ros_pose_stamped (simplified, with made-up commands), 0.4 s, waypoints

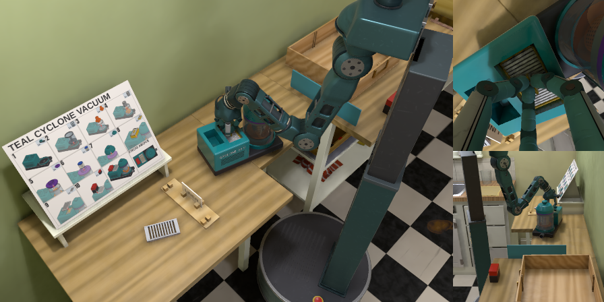R 431 67 984, 2 -5 -100, -100 7 -3, 2, tips 0 -8 151, 10 6 152, -6 4 151. Base. Camera -47 1025 2096, 30 -59 -75, -89 -45 0
pose: {position: {x: 0.4308, y: 0.0674, z: 0.9844}, orientation: {x: 0.680, y: -0.732, z: 0.027, w: 0.009}}
gripper: {position: 0.0015}
thumb: {thumb_x: 0.0000, thumb_y: -0.0078, thumb_z: 0.1514}
index: {index_x: 0.0104, index_y: 0.0060, index_z: 0.1518}
middle: {middle_x: -0.0064, middle_y: 0.0037, middle_z: 0.1513}
base: {forward: 0.0000, left: 0.0000, turn_left: 0.000}

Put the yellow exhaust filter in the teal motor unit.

pose: {position: {x: 0.4309, y: 0.0676, z: 0.9863}, orientation: {x: 0.681, y: -0.732, z: 0.026, w: 0.007}}
gripper: {position: 0.0182}
thumb: {thumb_x: 0.0000, thumb_y: -0.0170, thumb_z: 0.1529}
index: {index_x: 0.0145, index_y: 0.0081, index_z: 0.1529}
middle: {middle_x: -0.0150, middle_y: 0.0088, middle_z: 0.1528}
